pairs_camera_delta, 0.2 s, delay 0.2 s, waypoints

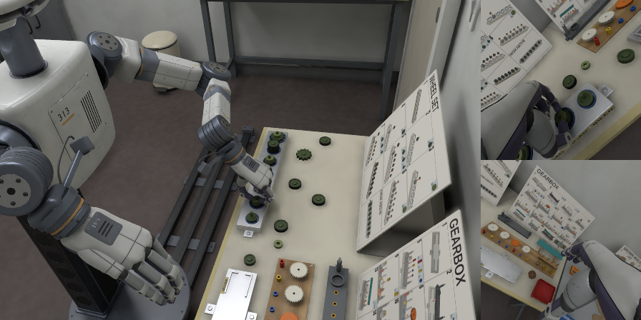R -149 170 636, 9 74 67, 96 11 -26, 96, tips 15 -12 123, 21 106 124, 4 106 125, -13 107 122, -28 104 102. L 45 110 1135, 9 74 67, -90 -22 37, 8, tips 18 -30 106, 18 -63 108, 7 -45 63, -10 -43 56, -22 -41 51. Base. Camera 872, -9 -74 -67

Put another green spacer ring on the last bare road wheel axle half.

R: position x=+0 y=+0 z=+1 | L: position x=+0 y=+0 z=+0 grip=+2 thumb thumb_x=+0 thumb_y=+2 thumb_z=+0 index index_x=+0 index_y=-2 index_z=+0 middle middle_x=+0 middle_y=+0 middle_z=+0 ring ring_x=+0 ring_y=+0 ring_z=+0 little little_x=+1 little_y=+1 little_z=+1 | base forward=+0 left=+0 turn_left=+0.0
